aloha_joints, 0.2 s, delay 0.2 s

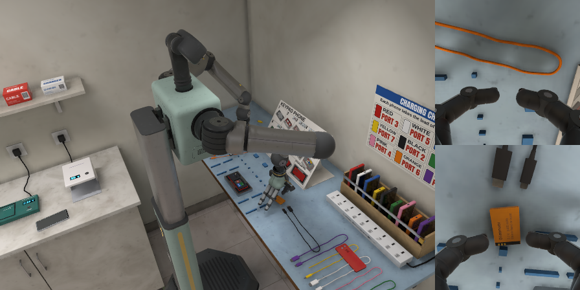R joints 82 33 -122 114 -58 -20 -24, 373 -155 881, -1 1 -100, -98 -21 1, 38, tips 0 -29 129, 23 103 129, 0 27 131, -23 100 131. L joints 87 45 -124 110 -56 -15 -33, 421 249 893, 0 1 -100, 100 -8 0, 17, tips 0 18 129, 23 -102 129, 0 -16 130, -23 -99 132. Torso joints 882. Base. Camera -286 -1141 2066, 29 75 -59, 90 -43 -10
[1.512, 0.788, -2.172, 1.925, -0.975, -0.254, -0.579, 0.13, 0.000, 0.018, 0.129, 0.023, -0.102, 0.129, 0.000, -0.016, 0.130, -0.023, -0.099, 0.132, 1.423, 0.574, -2.128, 1.997, -1.019, -0.356, -0.424, 0.30, 0.000, -0.029, 0.129, 0.023, 0.103, 0.129, 0.000, 0.027, 0.131, -0.023, 0.100, 0.131, 0.882, 0.000, 0.000, 0.000]

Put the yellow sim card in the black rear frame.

[1.512, 0.895, -2.153, 1.652, -0.945, -0.096, -0.944, 0.13, 0.000, 0.018, 0.129, 0.023, -0.102, 0.129, 0.000, -0.016, 0.130, -0.023, -0.104, 0.128, 1.425, 0.575, -2.127, 1.999, -1.021, -0.354, -0.422, 0.30, 0.000, -0.028, 0.129, 0.023, 0.103, 0.129, 0.000, 0.027, 0.131, -0.023, 0.103, 0.128, 0.881, 0.000, 0.000, 0.000]
